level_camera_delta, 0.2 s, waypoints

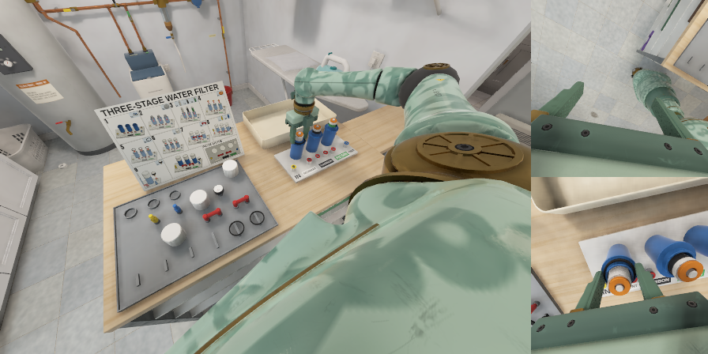R 132 462 552, 3 100 -1, 87 -2 50, 49. L -527 241 -196, 0 100 0, 73 0 69, 110. Base. Head -43 52. Camera 575, 0 79 61, 100 0 0

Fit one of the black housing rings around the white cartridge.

R500500499500500498508 L500500500 B500500500 E500500
